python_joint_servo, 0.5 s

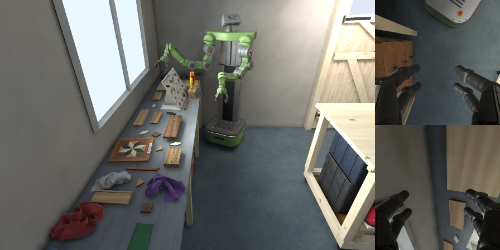R joints 49 11 73 54 56 -143 -105, 446 -614 1034, 32 -36 -88, -30 84 -45, 100, tips 19 -58 147, 18 58 147, -18 58 147, -18 -57 146. L joints -15 -25 83 48 52 -137 4, 462 99 788, -1 1 -100, -47 88 1, 60, tips 18 38 146, 18 -38 147, -18 -38 147, -18 38 147. Torso joints 608. Base. Camera 2372 782 1729, -75 -42 -51, -47 88 -5
right.servo_j([0.853, 0.200, 1.277, 0.947, 0.984, -2.493, -1.832])
right.gripper.move(0.100)
right.move_thumb(0.019, -0.058, 0.147)
right.move_index(0.018, 0.058, 0.147)
right.move_middle(-0.018, 0.058, 0.147)
right.move_ring(-0.018, -0.057, 0.146)
left.servo_j([-0.253, -0.431, 1.456, 0.844, 0.903, -2.394, 0.076])
left.gripper.move(0.060)
left.move_thumb(0.018, 0.038, 0.146)
left.move_index(0.018, -0.038, 0.147)
left.move_middle(-0.018, -0.038, 0.147)
left.move_ring(-0.018, 0.038, 0.147)
torso.move(0.608)
base.move(0.000, 0.000, 0.000)

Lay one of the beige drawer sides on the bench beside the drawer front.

right.servo_j([0.851, 0.211, 1.282, 0.936, 0.991, -2.503, -1.823])
right.move_index(0.018, 0.058, 0.146)
right.move_ring(-0.018, -0.058, 0.146)
left.servo_j([-0.254, -0.431, 1.466, 0.843, 0.915, -2.411, 0.090])
left.move_thumb(0.018, 0.038, 0.147)
left.move_index(0.018, -0.039, 0.147)
torso.move(0.557)
